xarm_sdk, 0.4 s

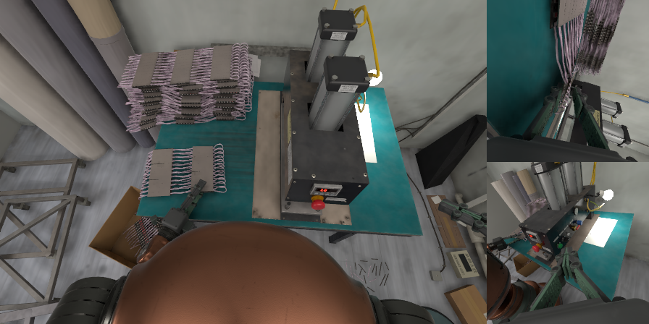R 306 -476 1082, 66 56 -50, 64 -76 0, 0. L 406 179 834, 91 -35 -21, 19 -8 98, 26. Camera 110 4 1637, 46 3 -89, 7 -100 0
right.set_servo_cartesian([306.1, -476.2, 1081.8, 179.8, -60.1, 40.2])
right.set_gripper_position(0)
left.set_servo_cartesian([405.9, 178.8, 834.1, 101.9, -0.2, 69.0])
left.set_gripper_position(160)

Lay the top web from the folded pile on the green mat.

right.set_servo_cartesian([304.9, -463.7, 1076.7, 180.1, -60.8, 40.1])
left.set_servo_cartesian([357.3, 197.2, 841.4, 102.6, -1.7, 67.5])
